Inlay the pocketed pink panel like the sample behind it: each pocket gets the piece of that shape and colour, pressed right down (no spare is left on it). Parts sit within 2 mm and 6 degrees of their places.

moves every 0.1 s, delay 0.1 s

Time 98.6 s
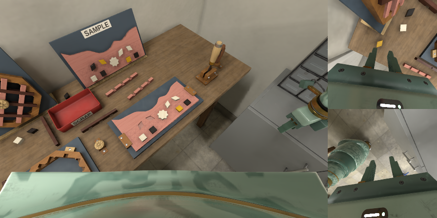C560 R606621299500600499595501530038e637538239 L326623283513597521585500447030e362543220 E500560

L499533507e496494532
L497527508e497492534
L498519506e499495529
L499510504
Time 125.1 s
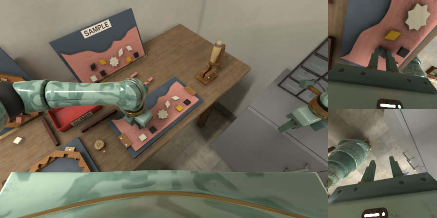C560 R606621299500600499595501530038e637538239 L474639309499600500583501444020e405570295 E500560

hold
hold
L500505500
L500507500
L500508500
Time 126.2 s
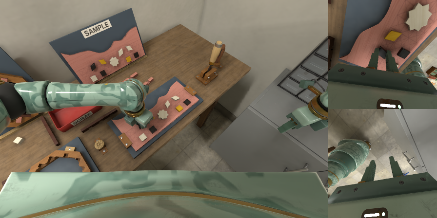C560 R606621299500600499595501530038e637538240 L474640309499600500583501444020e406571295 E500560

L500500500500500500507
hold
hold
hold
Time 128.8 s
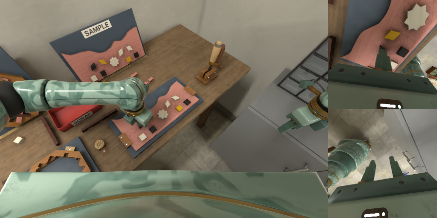C560 R606621299500600499595501530038e637538240 L474639310499600501583501444000e405570295 E500560

L496488501500499500510
L489476501500497500523
L473471503500495499500
L456478502500492499515
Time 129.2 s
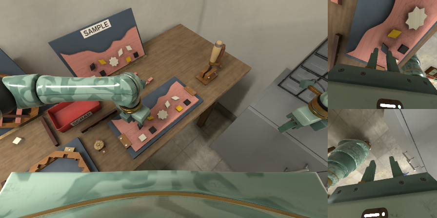C560 R606621299499600499595501530038e637538239 L472634309499600500584501445023e403567295 E500560

L447483504500491499500
L446488505499491500500
L446490506499491500500
L446490505500491500500
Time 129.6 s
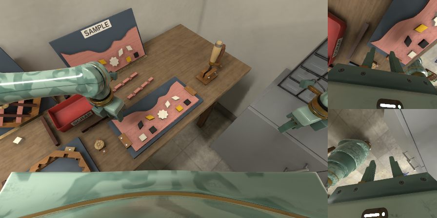C560 R606621299499600499595501530038e637538239 L450626311500600500590500457038e386559286 E500560

L448491504500492500500
L453492504500493500500
L462494504500494501500
L473495503
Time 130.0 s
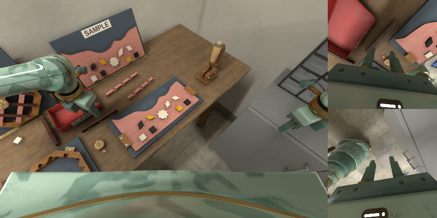C560 R606621299500600499595501530038e637538239 L429622313501600500595499468038e373552273 E500560

L486497501
L495499500500499500500
hold
hold
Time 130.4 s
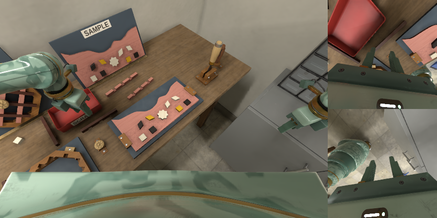C560 R606621299500600499595501530038e637538239 L424621314500600500595500470038e370550268 E500560

hold
hold
hold
hold
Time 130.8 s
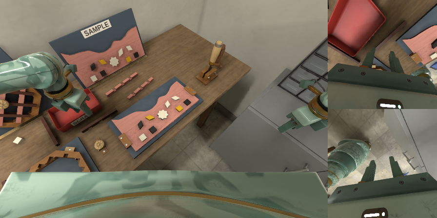C560 R606621299500600499595501530038e637538239 L424621314500600500595500470038e370550268 E500560

hold
hold
hold
hold
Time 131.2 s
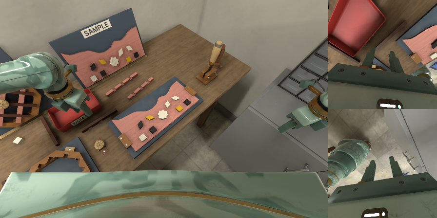C560 R606621299500600499595501530038e637538239 L424621314500600500595500470038e370550268 E500560

done
